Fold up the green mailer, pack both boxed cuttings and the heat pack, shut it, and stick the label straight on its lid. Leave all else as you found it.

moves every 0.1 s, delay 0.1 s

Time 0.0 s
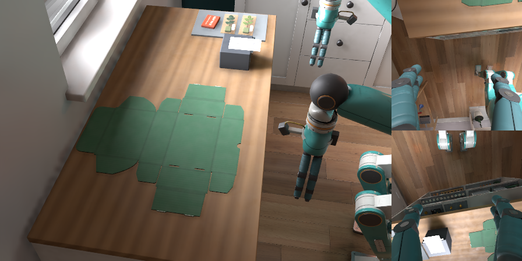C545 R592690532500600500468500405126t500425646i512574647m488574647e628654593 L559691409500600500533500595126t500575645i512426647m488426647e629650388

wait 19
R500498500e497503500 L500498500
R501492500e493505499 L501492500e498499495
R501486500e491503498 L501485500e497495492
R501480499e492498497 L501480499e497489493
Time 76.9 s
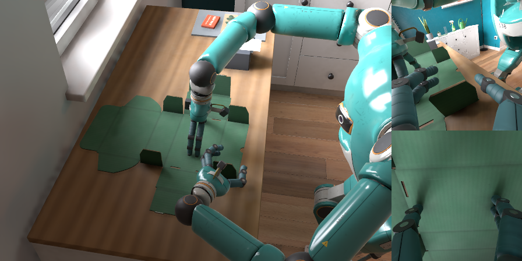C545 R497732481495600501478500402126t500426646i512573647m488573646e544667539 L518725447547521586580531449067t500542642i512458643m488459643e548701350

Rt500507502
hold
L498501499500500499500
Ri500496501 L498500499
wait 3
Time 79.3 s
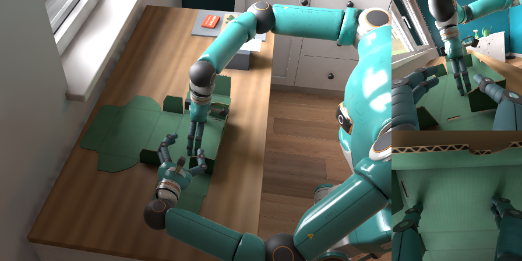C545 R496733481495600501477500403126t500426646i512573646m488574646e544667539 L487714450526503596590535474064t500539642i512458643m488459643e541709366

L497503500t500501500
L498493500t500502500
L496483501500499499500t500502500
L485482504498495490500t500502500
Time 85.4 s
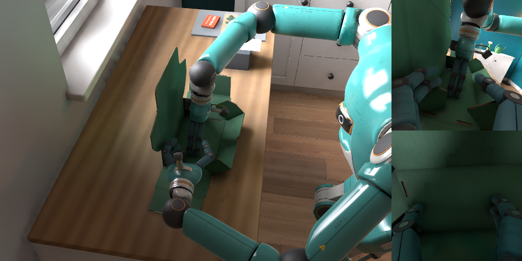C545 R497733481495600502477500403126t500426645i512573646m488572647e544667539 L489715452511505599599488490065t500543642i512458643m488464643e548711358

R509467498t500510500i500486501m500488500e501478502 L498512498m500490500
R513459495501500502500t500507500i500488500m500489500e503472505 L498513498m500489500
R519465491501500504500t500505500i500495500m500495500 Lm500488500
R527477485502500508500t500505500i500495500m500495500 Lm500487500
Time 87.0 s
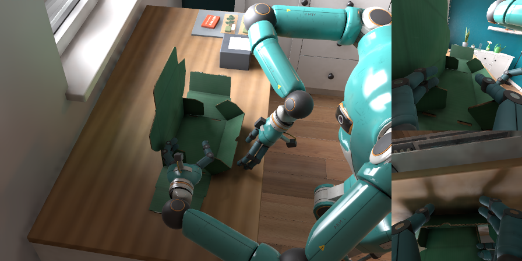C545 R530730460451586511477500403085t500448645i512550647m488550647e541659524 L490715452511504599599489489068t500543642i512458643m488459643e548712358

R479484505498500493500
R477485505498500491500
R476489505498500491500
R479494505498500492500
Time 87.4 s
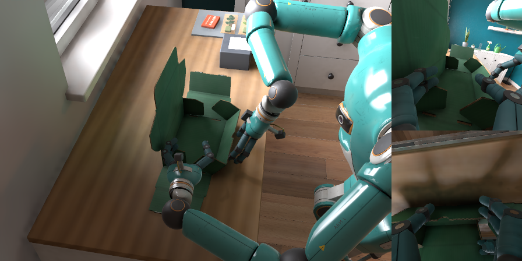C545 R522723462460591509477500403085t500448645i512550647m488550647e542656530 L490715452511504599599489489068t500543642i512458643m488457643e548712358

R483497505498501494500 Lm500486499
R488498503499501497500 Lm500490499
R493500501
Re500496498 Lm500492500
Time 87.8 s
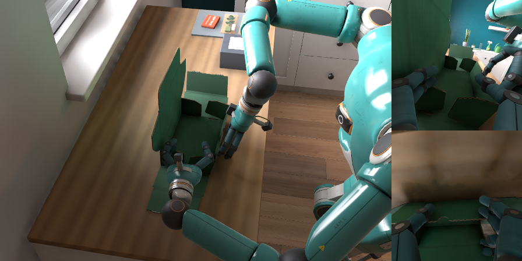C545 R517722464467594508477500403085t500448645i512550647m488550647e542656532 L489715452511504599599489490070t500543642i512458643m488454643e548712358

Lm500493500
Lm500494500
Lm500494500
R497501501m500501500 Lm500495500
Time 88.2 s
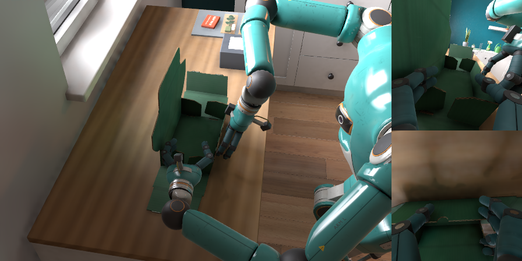C545 R516722464467594508477500403084t500448645i512550647m488550647e542655532 L489715452511504599599489490069t500543642i512458643m488455644e548712358

R495501501 L498512499m500495500
R494501501 L497513499m500496500
R494502501m500502500 L496513500
R495502501 L495513500m500496500
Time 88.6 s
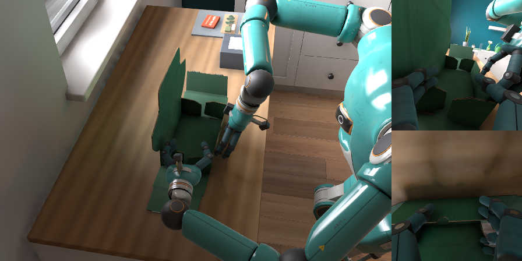C545 R515722464467594508477500403084t500449645i512550647m488550647e542655533 L489715452511504599599490490068t500543642i512458643m488457644e548712358

L495513500
L495512500
R497502500 Lm500493499
hold
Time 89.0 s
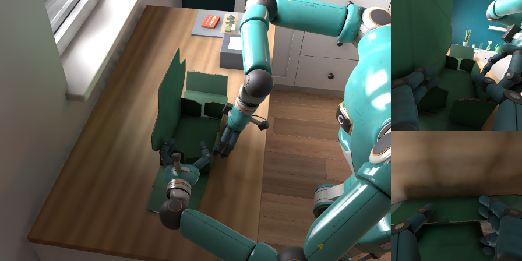C545 R515722464466594508477500403085t500449645i512550647m488550647e543655533 L488715452511504599599489490067t500543642i512458643m488460644e547712359

hold
Lm500491500
L498514499499500498500m500490500
R497502500 L499516499500500503500
R496502500 L500517499501499507500m500489500
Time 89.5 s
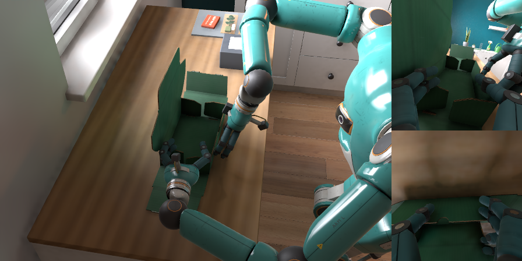C545 R515722464466594508477500403085t500449645i512550647m488550647e542655533 L488715452511504599599491490066t500543642i512458643m488461643e547712359

L500518499502499507500
L500517499501500505500
L499516499500500503500
L499515499m500495500
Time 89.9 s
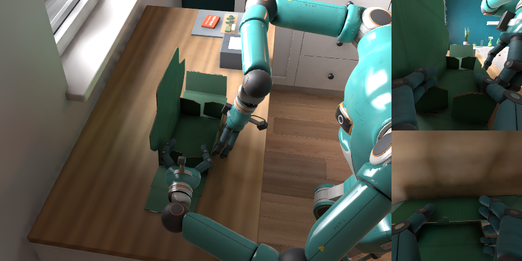C545 R514722464466594508477500403085t500449645i512550647m488551647e542655533 L488717452510502599599506490069t500543642i512458643m488455643e549715360

L499515499499500499500m500497500
Lm500499500
hold
Lm500500501
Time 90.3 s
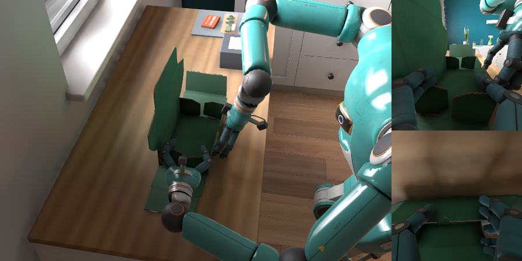C545 R514722464466594508477500403085t500449645i512550647m488551647e542655533 L488717452510503599599507490069t500542642i512458643m488454643e549715360

Lm500501501
hold
Lt500501500m500501500
hold
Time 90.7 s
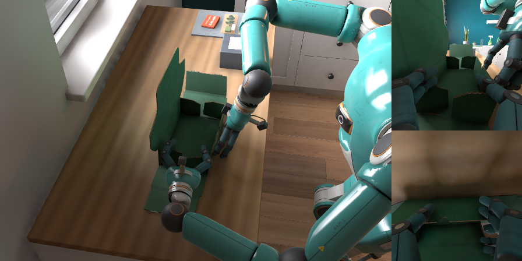C545 R514722464466594508477500403085t500449645i512550647m488551647e542655533 L488717452510503599599507490068t500542642i512458643m488456644e549715360

R502498500t500508497i500492497m500492498 L498515499500500501500m500501500
R509491499t500512492i500488492m500488493 L497516500501500502500
R514484506498499499500i500487489m500487491 L497516500501500503500m500501499
R513481520494498498500t500508491i500487487m500487486 L498516500500500502500
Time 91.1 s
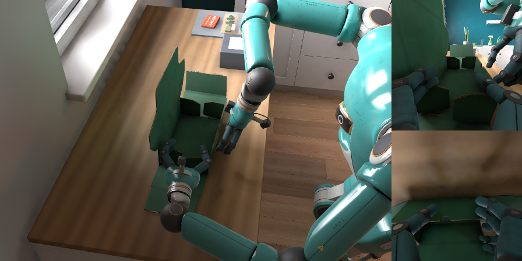C545 R517719464466594507477499403065t500458640i512540642m488541642e543654533 L488717452510502599599508490068t500543642i512458643m488458644e549715361

R509481534490497496500t500511490i500489491m500488490
R506483543487496495500i500497495m500496494
R503483547486496496500t500506496i500498499m500498498e538499566
R500483548487496496500t500502501m500499499e544498562
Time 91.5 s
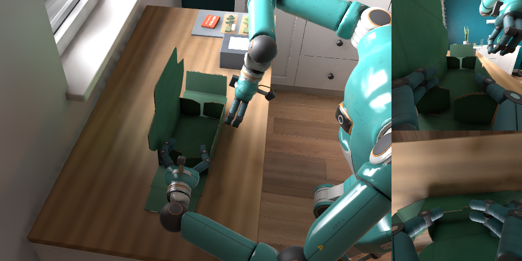C545 R521710479471595490481485403042t500470630i512529631m488530631e551652554 L488717453510502599599508490068t500543642i512458643m488459643e548715361

R495483547487496497500t500498507i500493498m500493498e546501553
R490484547486497498500t500493505i500498500m500498500e546503545
R486484547486498499500t500504497i500499500m500499500e546501537 Lm500500501
R485485547486498499500t500514490i500495498m500495498
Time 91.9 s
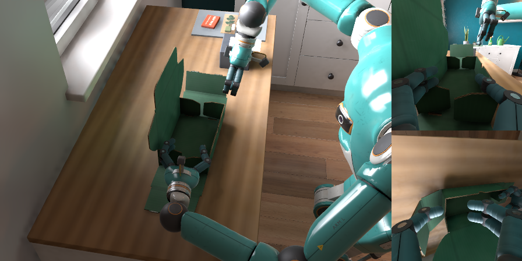C545 R519702499476592470485465407042t500467635i512526630m488526630e570652578 L488717453510503599599508490068t500543642i512458643m488459643e549715361

R483488545486497500500t500501496i500501500m500501501
R481494545487497501500t500498500
R479501544487498502500
R478506542487498503500
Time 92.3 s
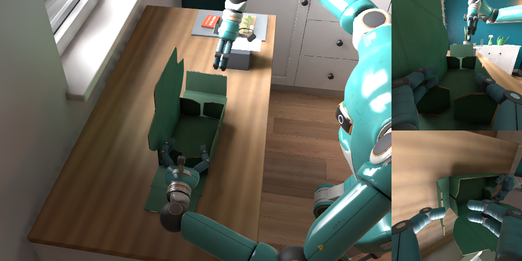C545 R512698518477584450489447416037t500472629i512526630m488526631e586654588 L488717453510502599599508490068t500543642i512458643m488459644e549715361

R479508536489498503500
R484508527492499502500
R490506516495499501500e501504501
R495503506
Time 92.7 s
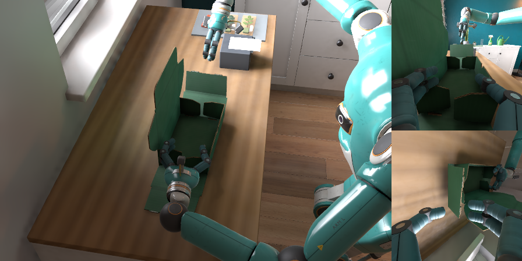C545 R505700532475574438492434425038t500472630i512527630m488527631e590659591 L488717453510503599599508490068t500543642i512458643m488459644e549715361

R497501501
R498502500500500500500 Lt500499500m500499499
hold
R499501500
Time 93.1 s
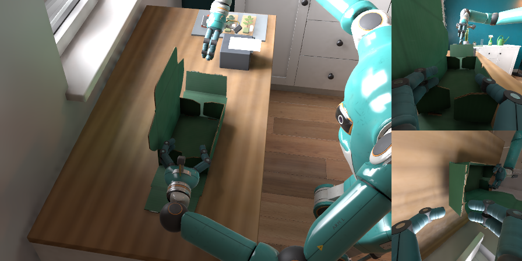C545 R504701533475573437493434426038t500472630i512527630m488527631e590659591 L488717453510503599599508490067t500543642i512458643m488459643e548715361

hold
Lt500502502i500499502m500498502
R499509500497500500500 L498516499m500497503
R500519502492499501500 L496516499501499502500t500503503
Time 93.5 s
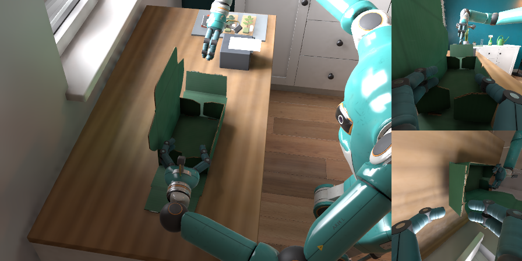C545 R504701533475573436493433426038t500472630i512527630m488527631e590659591 L488717452510503599599508490069t500543643i512457644m488458644e548715361

R501531503486499503500 L496516500m500497503
R500540501483499504500 L497517500500500502500
R497540492487500503500 Lm500497501
R493532478494500501500e492518496
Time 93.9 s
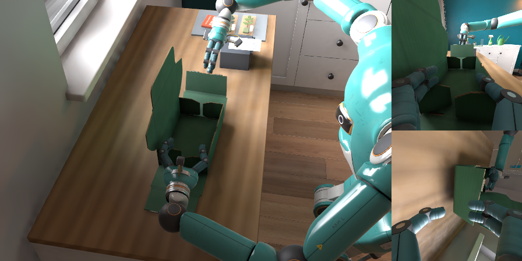C545 R505714533473558423497420441038t500472630i512527630m488527631e593668592 L487717452510502599599509490071t500545645i512457645m488457647e548715362

R492522474
R494516479 Lt500500499m500497499
R496510488
hold
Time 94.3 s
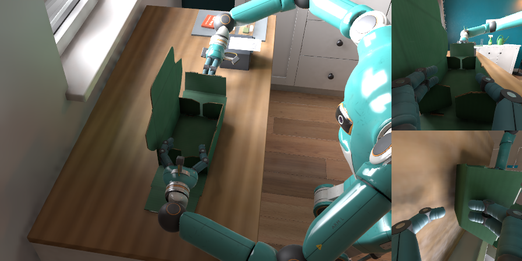C545 R503723523473555421498418443038t500472630i512527630m488527631e589675590 L487717453510502599599509490070t500544645i512457645m488457647e548715362

Lm500497499
hold
R498501500 Lm500497499
hold
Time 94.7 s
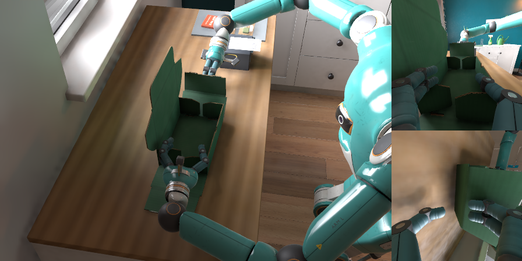C545 R503723523473555421498418443038t500472630i512527630m488527631e588675590 L487717453510502599599510490070t500544645i512457645m488457646e548715362

R497501497 Lt500503500i500498501m500495500
R496502488 L500517499t500504501
R494503480 L500517499500499500500m500494501
R492503475 Lt500503501
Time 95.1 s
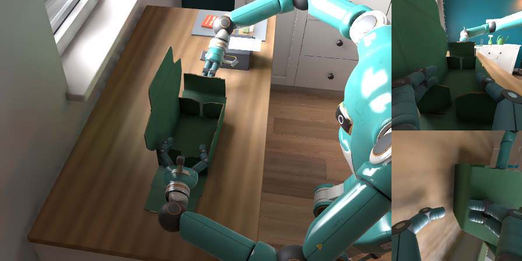C545 R502723519473555421498418443038t500472630i512527630m488527631e587676589 L487717453510502599599510490074t500546645i512455646m488455646e548715362

R492502475
R494496481501500500500
R495491486503501499500 Lm500498500
R494490486506501498500
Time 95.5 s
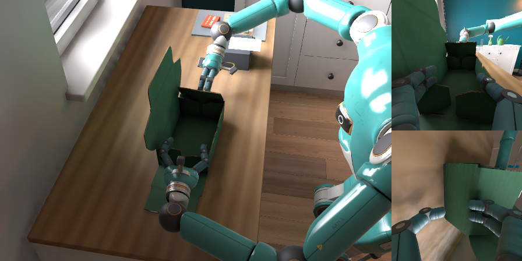C545 R500722510473556422498418442038t500472630i512526630m488527631e583677587 L487717453510502599599509490076t500548646i512455646m488454647e548715362

R494492485508501498500i500501501e486481493 Lt500499500
R494494484509501498500
R495497484511502498500 Lm500498500
R496504485515502497500i500504503 Lm500499500
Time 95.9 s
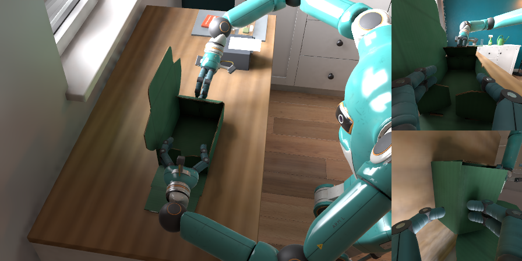C545 R498718504473568431494428431037t500472630i512525629m488527631e576668583 L487717453510502599599509490076t500547646i512455646m488454647e548715362

R496507489520503498500i500504503
R497511493526505500500i500504503
R498514495530506501500 Lt500499499
R497515497531507502500i500501501 Lm500499500
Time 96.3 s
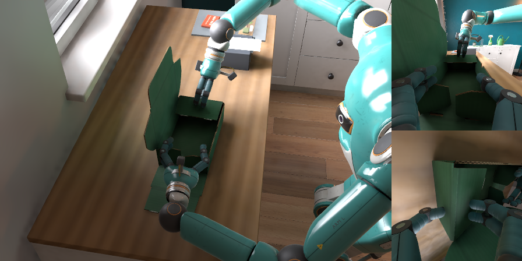C545 R498721501470585456490451413039t500472630i512529631m488527631e569660578 L487717452510502599599509490075t500547646i512455646m488454647e548715362

R496513499526507502500i500499500e475484472
R496508500515505501500i500498500e485490482
Rt500502499i500502500m500499499 Lm500499500
R498502501t500504499i500500499m500497499 Lt500501500
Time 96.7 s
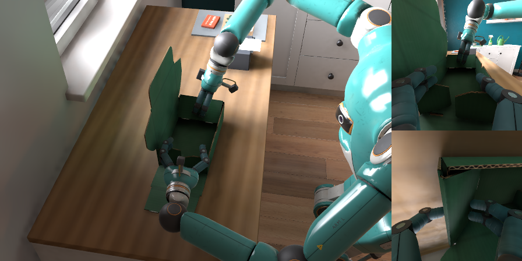C545 R497725501466593486484479404040t500472630i512530632m488527631e560653568 L487717453510502599599509490073t500545645i512455646m488455647e548715362

Lt500501501m500499500
hold
R498504500502500501500i500497499m500498499 Lt500501501m500499500
R497508500505502503500t500503499i500496499m500498499
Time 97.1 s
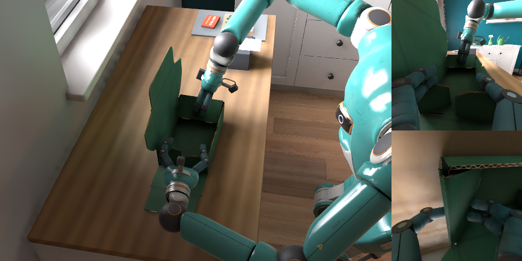C545 R497725501466593486483479404037t500474629i512532631m488525630e560653568 L487717452510502599599509490074t500546646i512455646m488455647e548715362

R496510500508503504500t500503499m500497499 Lm500499500
R495511500509503504500t500503499i500497499m500497500
R495511500508503504500t500503500i500497499m500497500
R496511500508503504500t500504500i500497499m500496500
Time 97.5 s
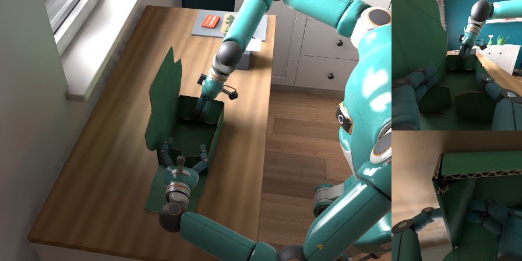C545 R496729502459591499480490403032t500476628i512528630m488522629e556654563 L487717452510502599599509490074t500546646i512455646m488456647e548715362

R496511500508503503500t500505499i500497499m500496499
R496512500508503503500t500505499i500497499m500496499
R497509500506502502500t500505499i500497499m500496499
R498505500t500506498i500497499m500496499
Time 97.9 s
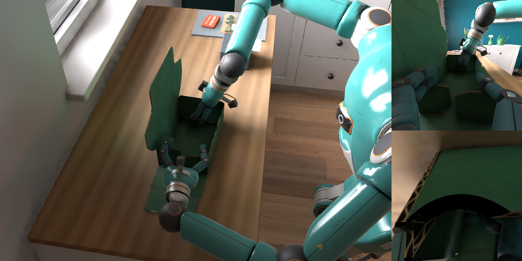C545 R495733503455589510476499403027t500478628i512525629m488519629e553655559 L487717452510502599599509490074t500546646i512455646m488456647e548715362

R498504501i500497499m500495499
Rt500507499i500497500m500494499 Lt500501499
R498503500t500507499i500497500m500493499
Rt500507499i500496500m500493498
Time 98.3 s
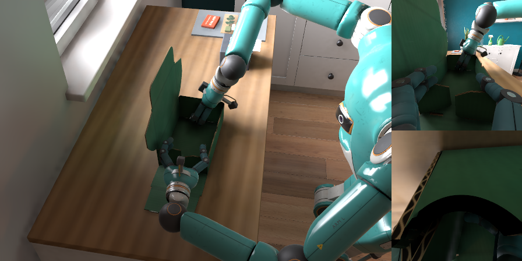C545 R495733503455588511476500403023t500481627i512522628m488519629e553655558 L487717452510502599599509490073t500545645i512455646m488456647e548715362

Rt500508498i500496499m500491497 Lm500498500
Rt500509497i500495498m500491496
Ri500495498m500490496
Rt500510497i500495498m500490496
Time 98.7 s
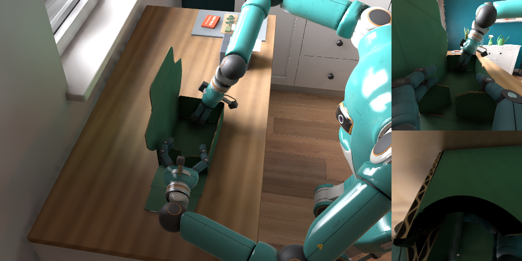C545 R495733503455588512476501403020t500482627i512520629m488517630e553655559 L487717453510502599599509490073t500545645i512455646m488456647e548715362

R498503499i500494497
R498503500t500510497m500490495
R498503501i500494497m500489495
R498503501t500511497i500493497m500488494 Lt500502500
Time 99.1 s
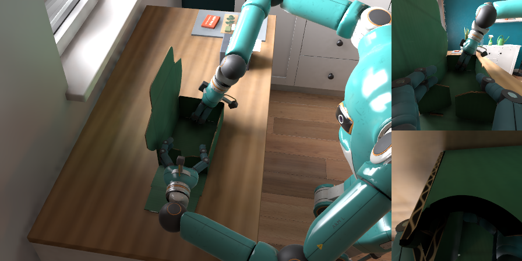C545 R495733504455588512476501403017t500484627i512519628m488517630e553655559 L487717453510502599599509490073t500545645i512455646m488456647e548715362

R498503501i500492496m500487493 Lm500497499
R498502501t500511496i500491496m500486493
R498502501 Lt500503501
R499502501t500511496i500491495m500485492 Lm500497500
